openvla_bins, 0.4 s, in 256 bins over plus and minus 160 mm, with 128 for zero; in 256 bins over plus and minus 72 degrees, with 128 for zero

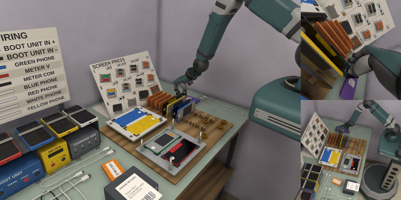R 175 -32 1130, 13 81 58, -75 -30 59, 5, tips 16 37 125, 24 56 126, 6 57 125. Base. Camera 563, 1 -89 -46

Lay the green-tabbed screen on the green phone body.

128 116 122 128 128 128 0 128 132 127 128 125 127 128 126 127 128 128 128
